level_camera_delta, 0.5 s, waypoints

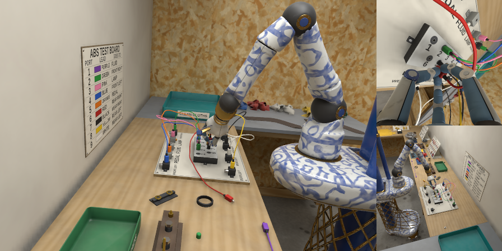R 126 411 1077, -14 80 59, -9 -60 79, 5, tips 0 -6 143, 12 4 146, -13 4 146. Base. Camera 516, 2 31 95, 100 -8 0

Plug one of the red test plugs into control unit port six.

R501522504502501501510t500515490i471486479m529487479 B500500500
